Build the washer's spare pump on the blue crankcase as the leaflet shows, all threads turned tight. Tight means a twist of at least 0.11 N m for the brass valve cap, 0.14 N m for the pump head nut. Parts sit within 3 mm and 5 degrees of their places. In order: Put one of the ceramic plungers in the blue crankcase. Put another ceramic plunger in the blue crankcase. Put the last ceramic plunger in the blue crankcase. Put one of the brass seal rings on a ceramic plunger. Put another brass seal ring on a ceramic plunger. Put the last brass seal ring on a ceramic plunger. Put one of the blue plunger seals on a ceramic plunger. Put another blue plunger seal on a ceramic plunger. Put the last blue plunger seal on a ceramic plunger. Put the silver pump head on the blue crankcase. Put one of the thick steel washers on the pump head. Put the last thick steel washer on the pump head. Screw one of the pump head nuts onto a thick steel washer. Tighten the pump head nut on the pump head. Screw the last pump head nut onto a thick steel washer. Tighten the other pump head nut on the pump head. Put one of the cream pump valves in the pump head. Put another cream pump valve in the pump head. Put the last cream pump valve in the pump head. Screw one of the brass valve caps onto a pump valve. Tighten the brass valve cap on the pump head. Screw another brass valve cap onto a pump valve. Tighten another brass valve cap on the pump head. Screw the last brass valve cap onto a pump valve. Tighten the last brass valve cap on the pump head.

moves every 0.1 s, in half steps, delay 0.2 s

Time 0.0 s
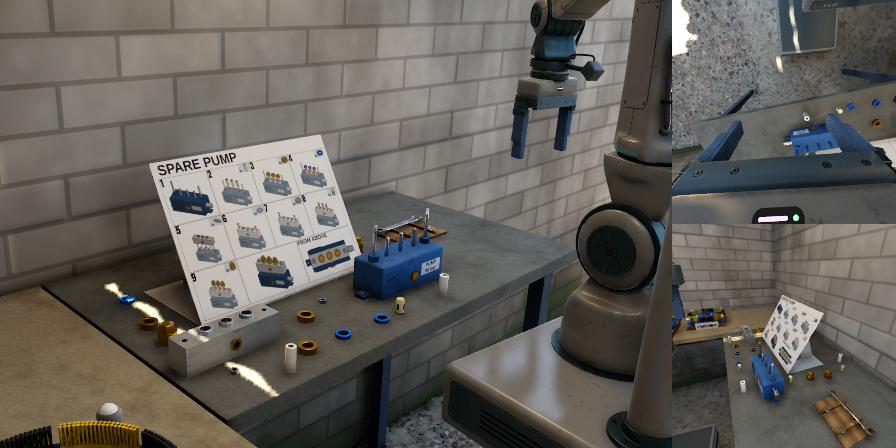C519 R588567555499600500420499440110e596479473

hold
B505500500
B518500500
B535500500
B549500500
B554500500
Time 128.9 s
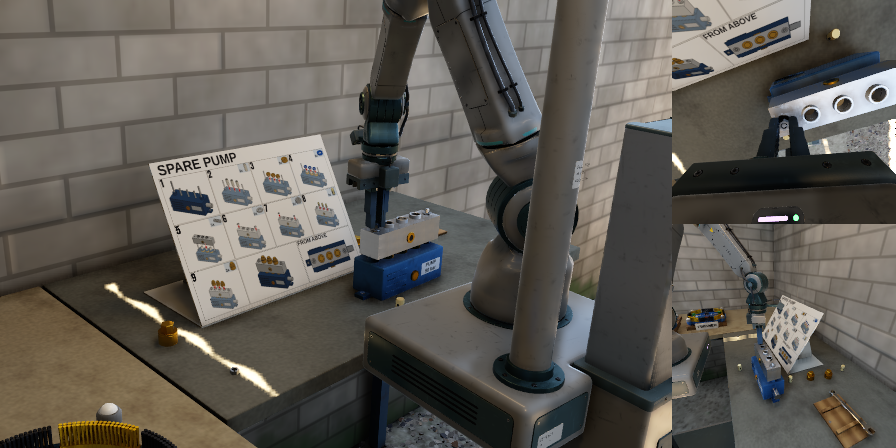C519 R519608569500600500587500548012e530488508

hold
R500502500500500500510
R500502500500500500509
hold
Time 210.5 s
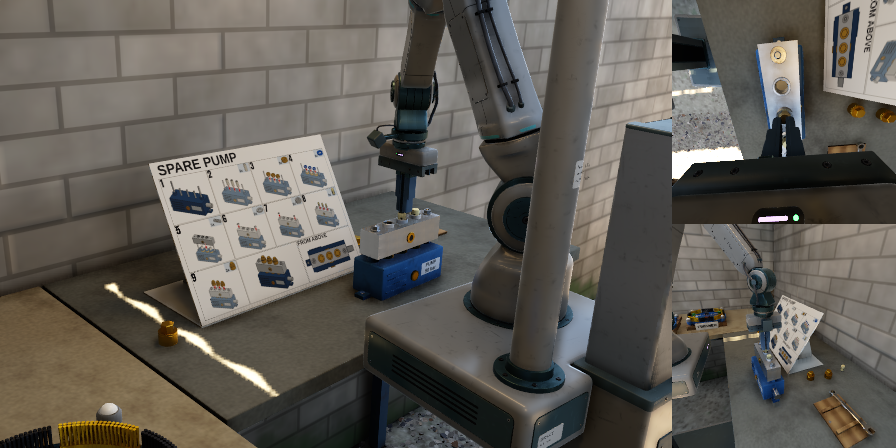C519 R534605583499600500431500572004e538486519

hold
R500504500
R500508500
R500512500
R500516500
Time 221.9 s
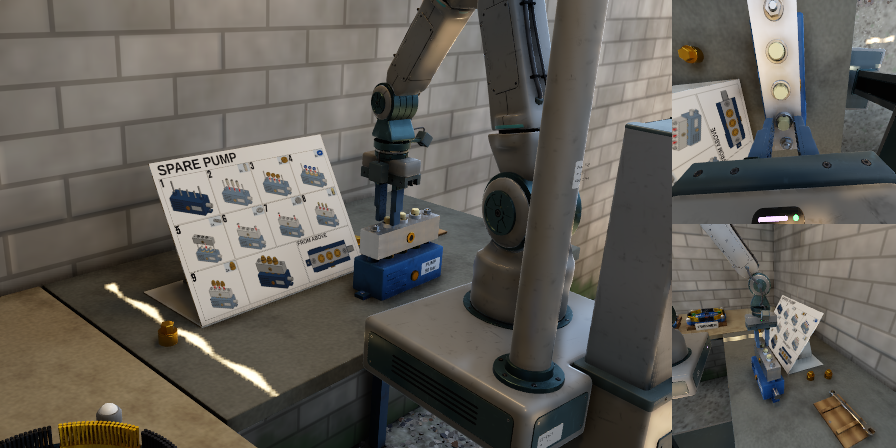C519 R525608575500600500570500428026e556484526

R500482502
R498464508
R493458532500500502500
R487470561500502502500
R480498595496506504500
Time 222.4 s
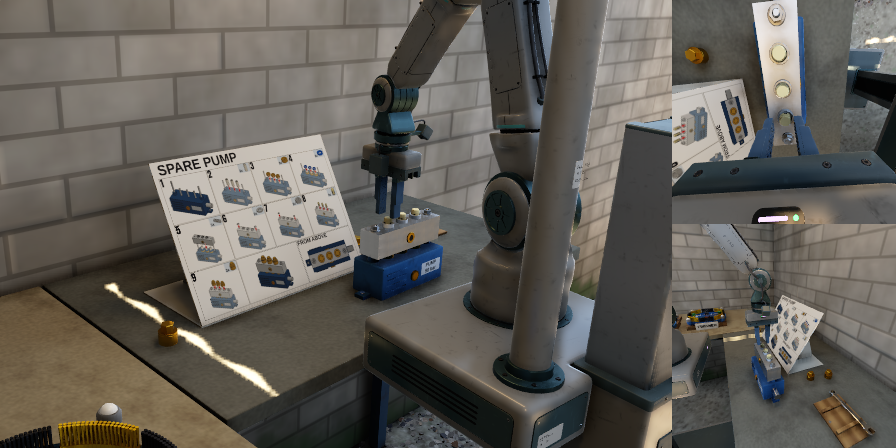C519 R525603576500600500570500428026e557483524

R473526615492508508500e465542600
R472550625489512513500
R470560626487514515507
R471568619489516517500
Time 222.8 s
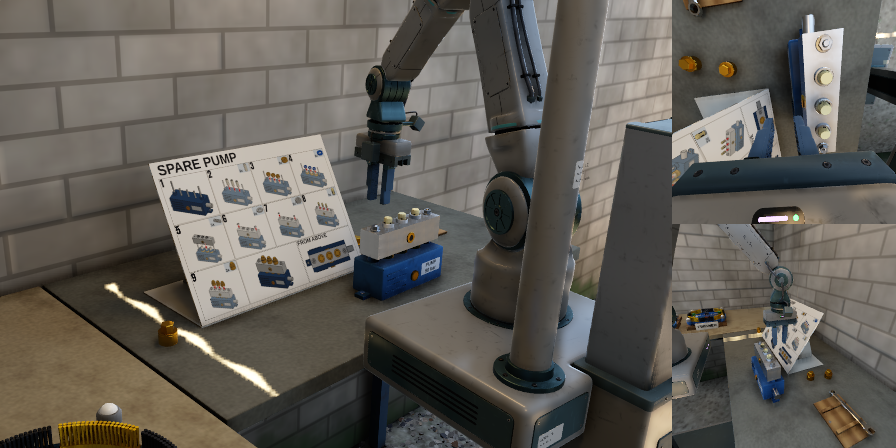C519 R520604595496600496567500425026e554487535

R473574611491514514500
R478578591494510510500
R483576565496506506500
R490562537
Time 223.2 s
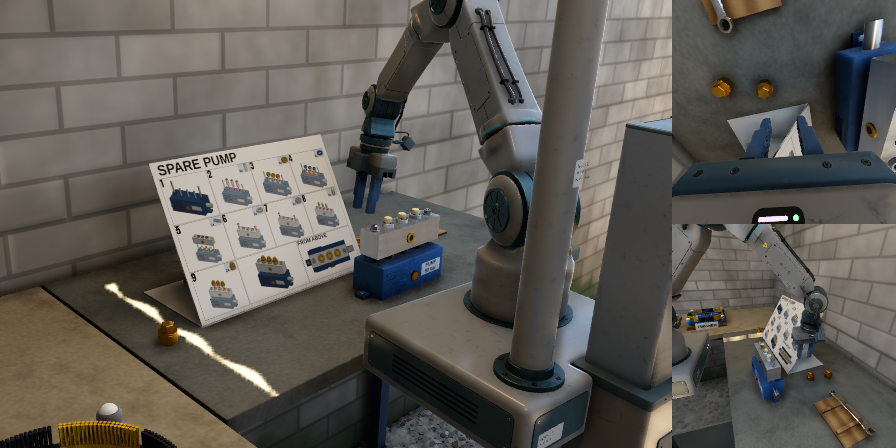C519 R515617618486598489559499419033e549503559

R495544514
R498524502
hold
hold
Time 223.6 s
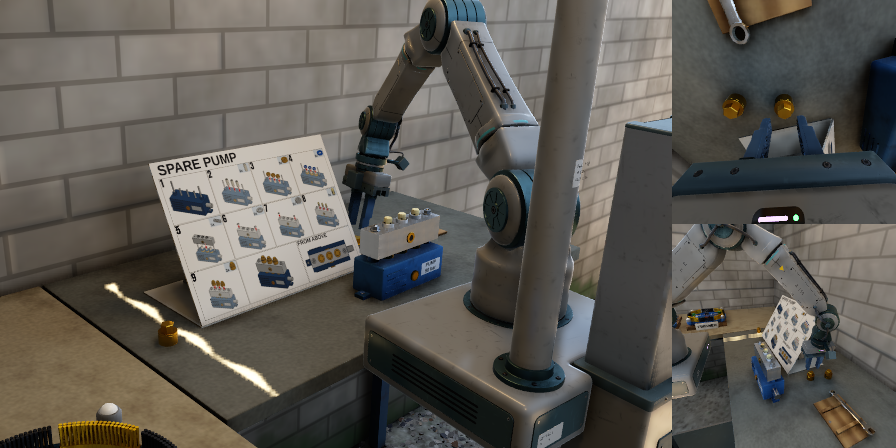C519 R513629625484598488557499418033e548514570

hold
R500514498500502502500
R498530496
R500538496500502500500
R498530500500502500500
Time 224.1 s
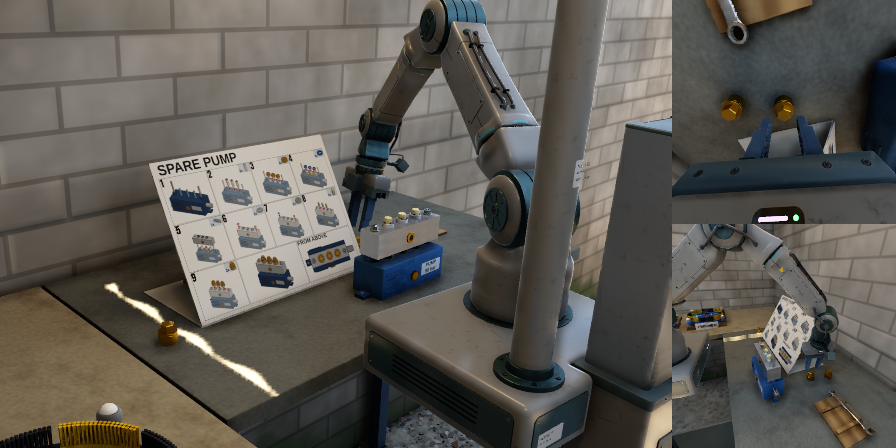C519 R513630625483598488557500418033e548515571

R500518500
R500508500
hold
R500502500
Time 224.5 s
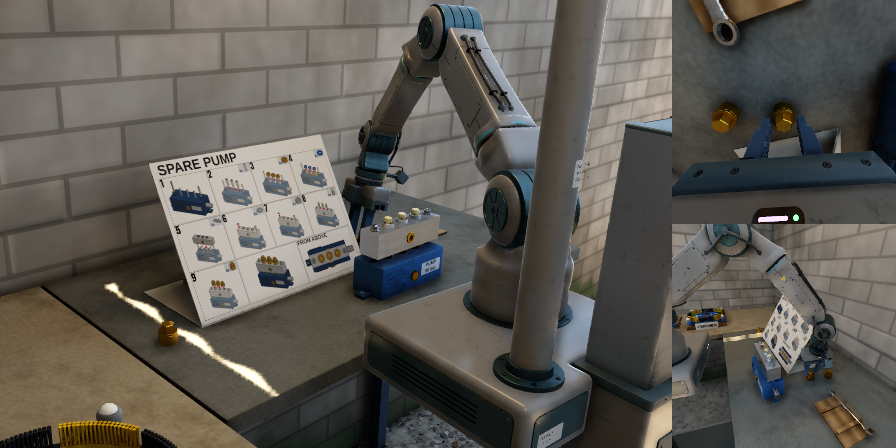C519 R512636625483598488556500417033e547518573

R500500500500500500480
hold
hold
hold
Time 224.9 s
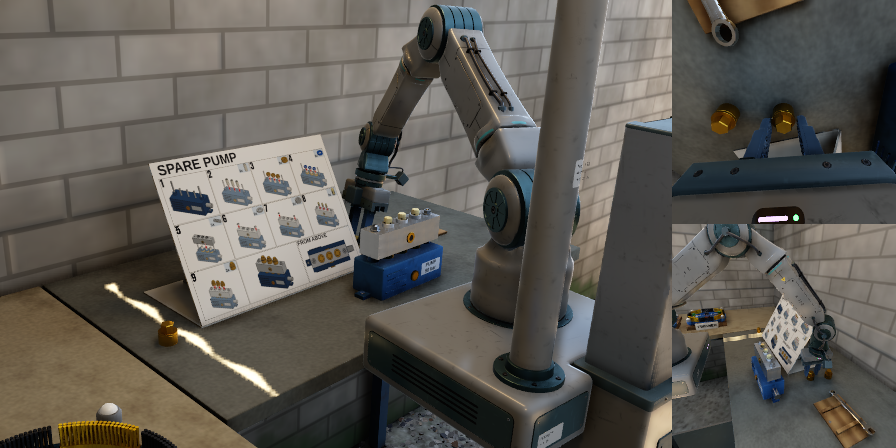C519 R512636625482598488556500417024e547519573

hold
R500500500500500500492
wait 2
R500482500
R500460500
R502428494
R505406484500498500500e506444452
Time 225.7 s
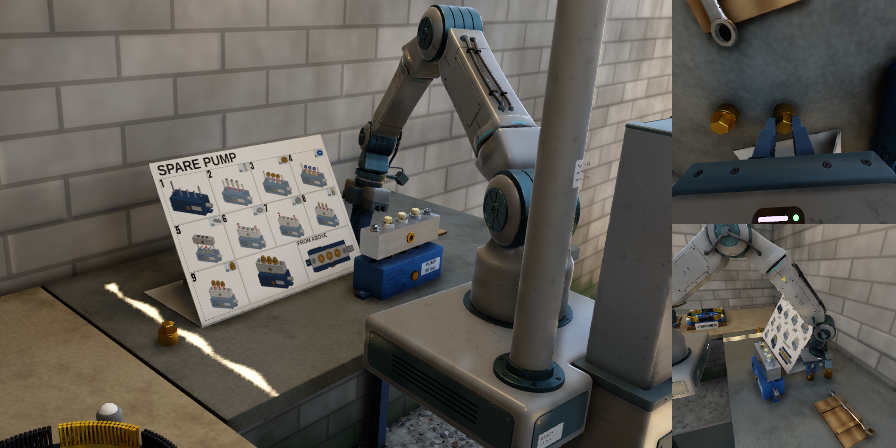C519 R512636624483598488556500417019e547518573

R510390463500494500500
R513390441500492500500
R518400419500488500500
R524416403498486500500
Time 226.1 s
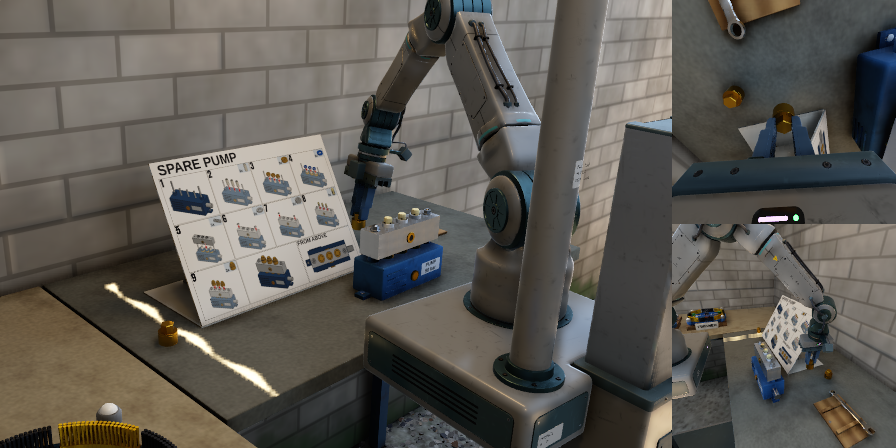C519 R514619621483598488557500418019e549508564

R527432391498486500500
R529442385498486500500
R529452385498488500500
R527460391498490500500
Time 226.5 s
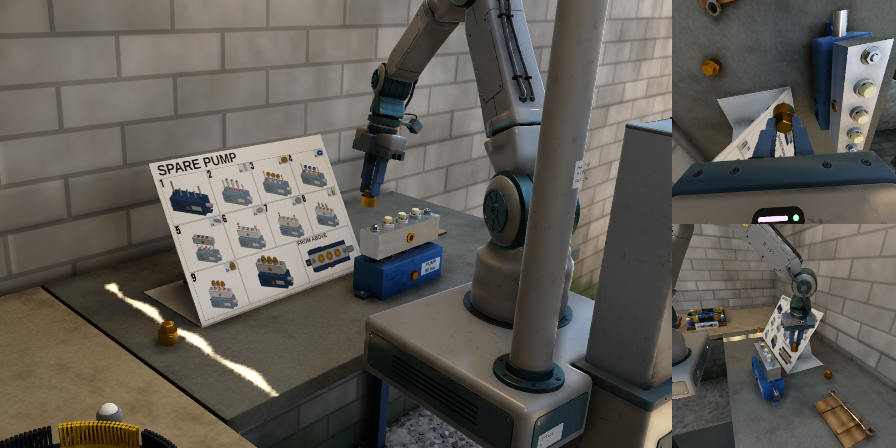C519 R518602603484598487564501423019e555492546

R522472405498492500500
R519484425
R512500451
R507512476
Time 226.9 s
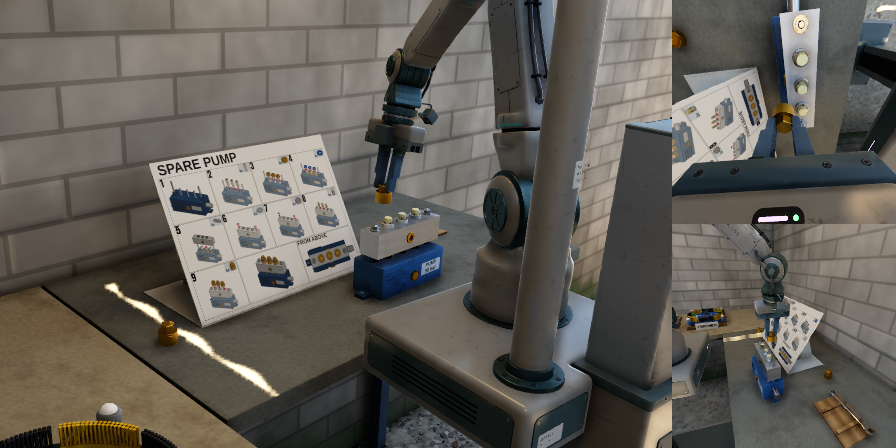C519 R524593582485598486569501428019e561483527

R502512492
hold
hold
hold
